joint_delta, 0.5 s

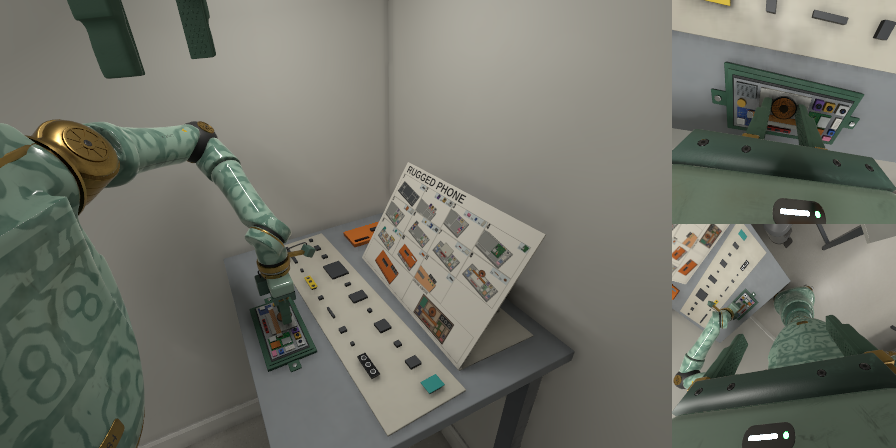R joints 148 -3 -95 63 -89 136 -159, 344 54 598, 0 0 -100, 0 -100 0, 110. L joints 39 80 -76 123 -142 73 56, 280 367 37, -1 -1 -100, 43 -90 1, 34. Torso joints 377. Base. Camera 479 -217 603, -9 86 -50, 100 5 -8

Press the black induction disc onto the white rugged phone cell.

R500496498494499502495500 L491487496480494486503490 B500500500
